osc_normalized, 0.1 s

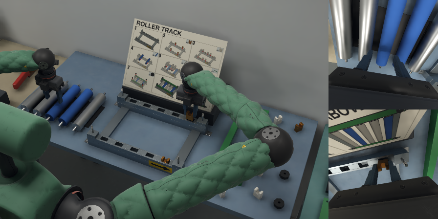R 784 -224 92, 0 0 -100, 1 -100 0, 29. L 622 346 87, 0 0 -100, 1 -100 0, 57. Base. Camera -390 -682 1322, 65 32 -69, 43 -90 -1

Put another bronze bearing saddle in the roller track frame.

[0.001, 0.001, -0.005, 0.000, 0.000, 0.000, 0.99, 0.000, 0.000, 0.000, 0.000, 0.000, 0.000, -0.03, 0.000, 0.000, 0.000]
